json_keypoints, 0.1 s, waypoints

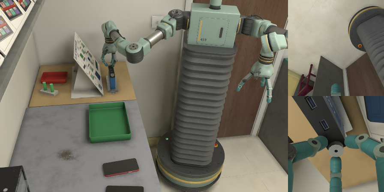R 133 -608 115, 0 0 -100, -61 -79 0, 29, tips 0 -22 146, 20 11 147, -20 11 146. L 534 198 258, 0 0 -100, 0 -100 0, 142, tips 0 82 147, 71 -41 147, -71 -41 147. Base. Camera 1709 -179 929, -83 -11 -54, -15 99 3
{"right": {"points": [132.9, -607.8, 235.1, 147.6, -588.3, 115.1, 117.9, -627.1, 115.1], "thumb": [0.0, -22.1, 146.4], "index": [20.1, 10.9, 147.1], "middle": [-19.6, 10.8, 146.3]}, "left": {"points": [533.8, 197.8, 377.9, 533.6, 116.8, 257.9, 533.5, 278.9, 258.0], "thumb": [0.0, 82.0, 146.6], "index": [71.1, -41.1, 146.5], "middle": [-71.1, -41.1, 146.5]}, "base": [0.0, 0.0, 0.000]}

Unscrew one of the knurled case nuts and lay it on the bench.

{"right": {"points": [132.7, -608.3, 235.2, 156.8, -609.7, 115.1, 107.9, -605.7, 115.2], "index": [20.2, 11.0, 147.0], "middle": [-19.2, 11.1, 146.3]}, "left": {"points": [533.2, 198.0, 378.1, 533.2, 116.9, 258.1, 533.1, 279.0, 258.1]}, "base": [0.0, -0.1, 0.000]}
